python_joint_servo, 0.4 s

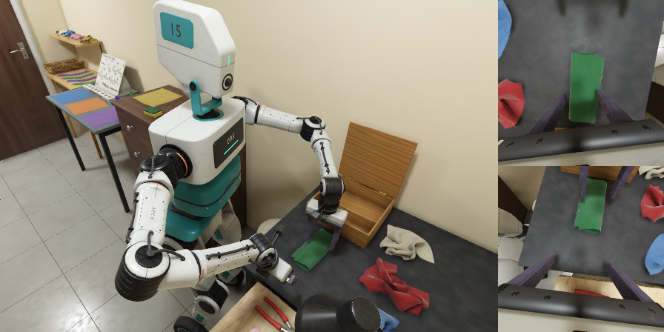R joints 95 59 -121 120 85 -42 -14, 401 -163 56, 13 39 -91, 95 -30 0, 128. L joints 82 15 -96 80 83 -80 -31, 489 37 53, 0 0 -100, -99 13 0, 81. Torso joints 367. Base. Camera 543 -703 883, -35 74 -58, 91 42 0
right.servo_j([1.660, 1.028, -2.105, 2.089, 1.479, -0.733, -0.236])
right.gripper.move(0.128)
left.servo_j([1.423, 0.254, -1.681, 1.393, 1.454, -1.398, -0.546])
left.gripper.move(0.081)
torso.move(0.367)
base.move(0.000, 0.000, 0.000)

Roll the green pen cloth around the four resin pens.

right.servo_j([1.660, 1.028, -2.105, 2.089, 1.478, -0.733, -0.236])
left.servo_j([1.393, 0.249, -1.696, 1.378, 1.431, -1.371, -0.685])
